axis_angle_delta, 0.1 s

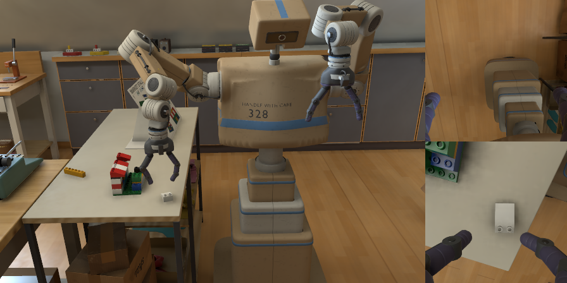R 347 -400 78, -1 -1 -100, -30 95 -1, 56, tips 0 -36 146, 0 36 147. L 388 129 293, 0 0 -100, 0 -100 0, 126, tips 0 75 146, 0 -74 147. Base. Camera 1483 -204 666, -93 -2 -38, -1 100 -3

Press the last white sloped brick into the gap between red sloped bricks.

right position: 0.8 1.7 -2.7; rotation: 0.58 -0.17 0.79 1.9; gripper: 5.6; thumb: 0.0 0.0 0.0; index: 0.0 0.0 0.0
left position: 0.0 0.0 0.0
base: 0.0 0.0 0.0
